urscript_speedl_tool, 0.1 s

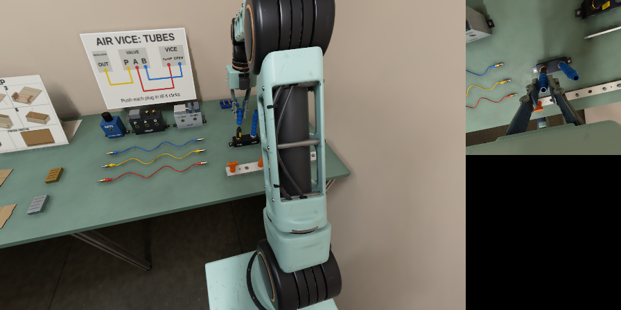R 28 427 604, -1 100 0, 98 1 22, 22. Base. Camera 597, 0 75 66, 100 0 0

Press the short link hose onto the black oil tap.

speedl(in_tool([-0.002, -0.001, 0.050, 0.00, 0.00, 0.00]), a=5)
rq_move(254)
set_base([0.000, 0.000, 0.00])
